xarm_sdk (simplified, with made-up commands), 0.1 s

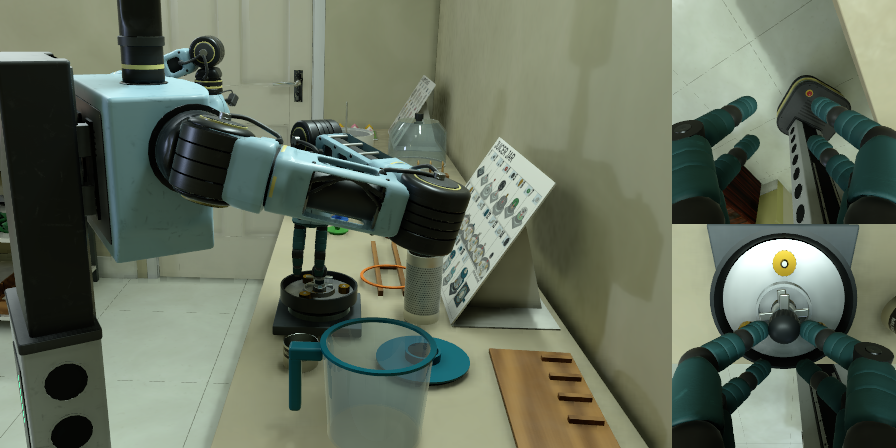R 303 -48 102, -4 2 -100, -50 -86 0, 22, tips 19 -19 131, 19 20 131, -19 19 130, -19 -19 130. L 289 392 215, 0 0 -100, 47 -88 0, 42, tips 18 29 131, 19 -29 131, -19 -29 131, -19 29 131. Base. Camera -199 -992 521, 48 82 -31, 87 -50 2
right.set_servo_cartesian([303.5, -48.4, 101.8, 179.9, 2.8, -30.3])
right.set_gripper_position(171)
right.move_thumb(18.6, -19.1, 131.2)
right.move_index(18.6, 19.6, 131.0)
right.move_middle(-18.6, 18.5, 130.4)
right.move_ring(-18.6, -19.3, 130.4)
left.set_servo_cartesian([288.9, 392.0, 215.1, 179.7, -0.1, 28.2])
left.set_gripper_position(319)
left.move_thumb(18.4, 29.1, 131.1)
left.move_index(18.6, -29.0, 131.3)
left.move_middle(-18.6, -29.4, 130.9)
left.move_ring(-18.6, 29.0, 131.3)
base.move(0.0, 0.0, 0.0)

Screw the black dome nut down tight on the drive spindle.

right.set_servo_cartesian([303.2, -48.1, 102.5, 179.9, 2.8, -30.3])
right.set_gripper_position(166)
right.move_thumb(18.6, -17.9, 130.9)
right.move_middle(-18.6, 16.6, 131.4)
right.move_ring(-18.6, -17.4, 131.4)
left.set_servo_cartesian([289.0, 391.9, 215.1, 179.7, 0.0, 28.2])
left.set_gripper_position(324)
left.move_thumb(18.4, 29.1, 131.2)
left.move_index(18.6, -29.2, 131.5)
left.move_middle(-18.6, -30.0, 131.3)
base.move(0.1, -0.1, 0.0)
